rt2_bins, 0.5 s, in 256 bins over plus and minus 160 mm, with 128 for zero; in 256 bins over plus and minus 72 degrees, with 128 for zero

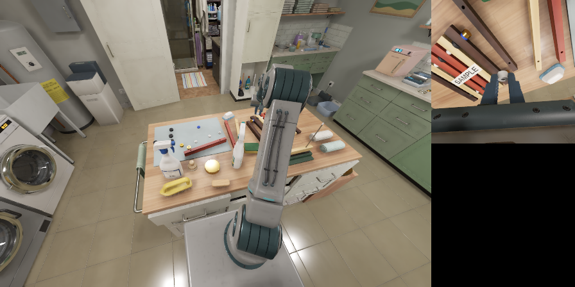R 642 -296 201, 25 -13 -96, 42 91 -2, 16. Base. Head -14 48. Camera 0 131 724, 65 -16 -74, -24 -97 0

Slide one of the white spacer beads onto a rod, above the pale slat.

0 72 62 168 128 128 143 235 128 128 128 128 128
